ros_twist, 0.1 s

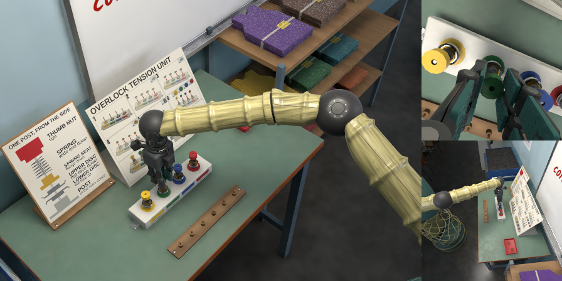R 869 158 120, 0 0 -100, 37 -93 0, 23. Camera 32 509 1291, 56 -36 -75, -55 -84 -1

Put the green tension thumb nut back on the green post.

twist: {linear: {x: -0.003, y: -0.003, z: -0.020}, angular: {x: 0.00, y: 0.00, z: 0.00}}
gripper: {position: 0.000}
